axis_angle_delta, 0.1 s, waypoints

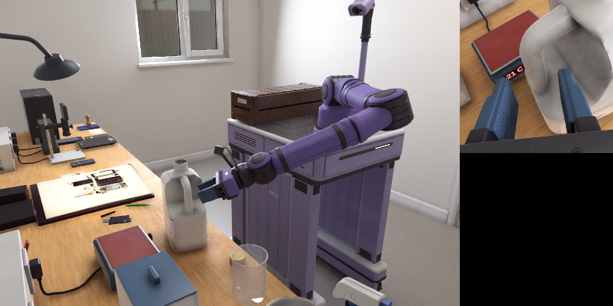R 393 -821 190, -46 -81 -38, -87 49 0, 42. Camera 1232 -1251 634, -80 50 -32, 54 84 -2

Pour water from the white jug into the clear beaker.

position: -0.1 -0.1 0.0; rotation: 0.57 -0.82 0.07 0.6
